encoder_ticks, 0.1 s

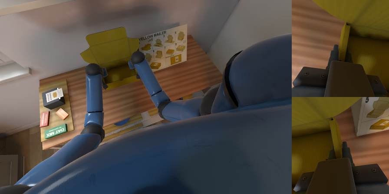R joints -4 15 94 -5 -82 9, 624 -194 183, 46 -5 -89, -10 -100 0, 13. L joints -19 23 82 -7 -78 14, 650 44 183, 47 -4 -88, -10 -100 0, 13. Torso joints 770. Base. Camera 86 -26 892, 37 -18 -91, -43 -90 0
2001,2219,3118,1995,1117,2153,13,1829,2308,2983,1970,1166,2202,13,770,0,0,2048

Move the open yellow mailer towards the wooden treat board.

1998,2218,3123,1994,1118,2158,4,1827,2311,2982,1971,1163,2203,4,770,0,0,2048
